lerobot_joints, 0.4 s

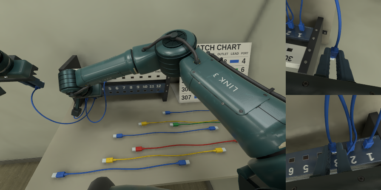R joints 103 -6 -114 73 -111 71 -82, 585 61 94, 63 -13 -77, 20 98 0, 13. L joints 118 51 -111 98 -91 62 -145, 577 240 198, 52 -12 -85, 23 97 0, 13. Torso joints 441. Base. Head -17 39. Camera 111 -25 445, 74 -23 -63, -30 -95 0
{"right_j1.pos": 103.5, "right_j2.pos": -5.8, "right_j3.pos": -113.6, "right_j4.pos": 72.8, "right_j5.pos": -110.7, "right_j6.pos": 71.5, "right_j7.pos": -82.4, "right_grip.pos": 12, "left_j1.pos": 117.8, "left_j2.pos": 50.9, "left_j3.pos": -110.8, "left_j4.pos": 97.8, "left_j5.pos": -90.6, "left_j6.pos": 61.8, "left_j7.pos": -145.1, "left_grip.pos": 12, "t1.pos": 441.1, "forward.pos": 0.0, "left.pos": 0.0, "turn_left.pos": 0.0, "pan.pos": -17.3, "tilt.pos": 39.0}

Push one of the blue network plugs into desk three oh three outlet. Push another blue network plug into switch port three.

{"right_j1.pos": 102.3, "right_j2.pos": -6.3, "right_j3.pos": -113.8, "right_j4.pos": 68.3, "right_j5.pos": -110.4, "right_j6.pos": 70.0, "right_j7.pos": -85.9, "right_grip.pos": 6, "left_j1.pos": 117.6, "left_j2.pos": 50.7, "left_j3.pos": -110.8, "left_j4.pos": 97.3, "left_j5.pos": -90.4, "left_j6.pos": 61.7, "left_j7.pos": -145.3, "left_grip.pos": 6, "t1.pos": 441.1, "forward.pos": -0.1, "left.pos": 0.0, "turn_left.pos": 0.0, "pan.pos": -17.2, "tilt.pos": 39.0}
